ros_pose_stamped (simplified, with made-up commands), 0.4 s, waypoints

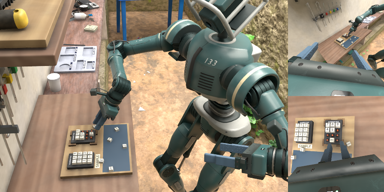R 499 -146 76, 53 -8 -84, -15 -99 0, 26. L 355 388 357, 52 -80 -30, -82 -37 -44, 110. Base. Camera 766 733 900, -39 -70 -60, -88 47 3
right_pose: {position: {x: 0.4988, y: -0.1461, z: 0.0761}, orientation: {x: 0.958, y: -0.073, z: 0.278, w: 0.019}}
right_gripper: {position: 0.0260}
left_pose: {position: {x: 0.3545, y: 0.3882, z: 0.3573}, orientation: {x: 0.600, y: -0.540, z: 0.571, w: 0.150}}
left_gripper: {position: 0.1100}
base: {forward: 0.0000, left: 0.0000, turn_left: 0.000}

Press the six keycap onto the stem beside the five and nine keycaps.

right_pose: {position: {x: 0.4152, y: -0.1334, z: 0.0666}, orientation: {x: 0.945, y: 0.039, z: 0.323, w: -0.016}}
left_pose: {position: {x: 0.3547, y: 0.3884, z: 0.3569}, orientation: {x: 0.600, y: -0.540, z: 0.571, w: 0.150}}
base: {forward: -0.0001, left: -0.0001, turn_left: 0.000}
